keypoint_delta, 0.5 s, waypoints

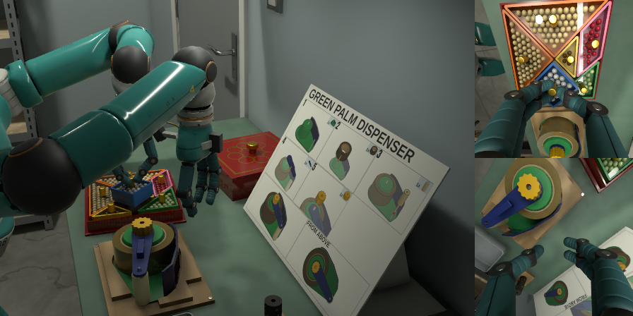R -73 471 837, -1 100 -1, 37 1 93, 30, tips 0 -24 145, 12 23 147, -12 23 147. L -222 509 1013, -8 100 -1, 98 8 18, 3, tips 0 11 145, 12 -8 147, -12 -8 147. Base. Camera 603, 0 42 91, 100 1 0

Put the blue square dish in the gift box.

R500500500498500496502500504t500499500i500500500 L501503500493500499502501500t500494498i500505498m500504498 B500500500
